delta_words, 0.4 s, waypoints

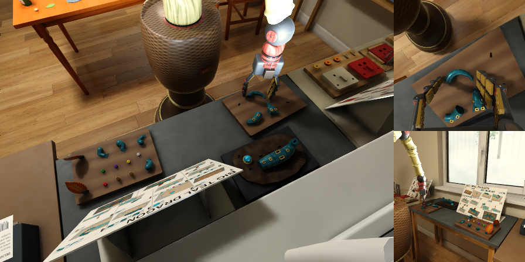R 239 651 567, 0 100 0, 100 0 -2, 92. Camera 694, -1 86 51, 100 2 0

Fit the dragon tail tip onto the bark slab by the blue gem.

R left 1 down 7 tipaway 0
